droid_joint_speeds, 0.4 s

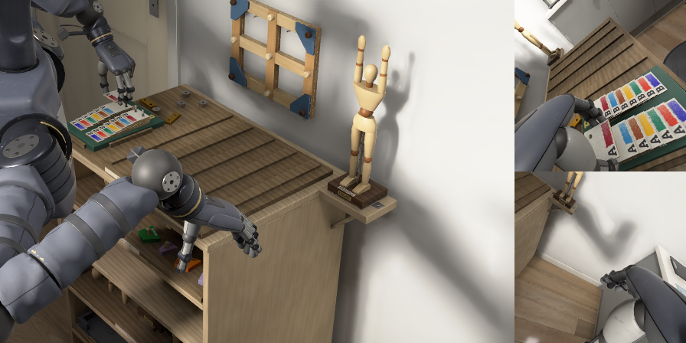R joints 108 108 -83 137 -83 74 -168, 341 -359 257, 0 0 -100, 94 34 0, 96, tips 15 -12 123, 21 106 124, 4 106 125, -13 107 122, -28 104 102. L joints 55 114 -88 91 147 -62 -103, 259 582 85, 0 0 -100, -57 82 0, 52, tips 15 -12 125, 24 -78 125, 7 -80 126, -10 -43 56, -22 -42 51. Torso joints 643. Base. Camera 126 -1453 1109, 21 82 -53, 97 -23 4

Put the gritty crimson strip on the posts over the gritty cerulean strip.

[0.00, 0.00, 0.00, 0.00, 0.00, 0.00, 0.00, 0.00, 0.000, 0.000, 0.000, 0.000, 0.000, 0.000, 0.000, 0.000, 0.000, 0.000, 0.000, 0.000, 0.000, 0.000, 0.000, 0.00, -0.02, -0.02, -0.01, 0.00, 0.01, -0.01, 0.61, 0.000, 0.000, 0.000, 0.000, 0.000, 0.000, 0.000, 0.000, 0.000, 0.000, 0.000, 0.000, 0.000, 0.000, 0.000, 0.000, 0.000, 0.000, 0.000]
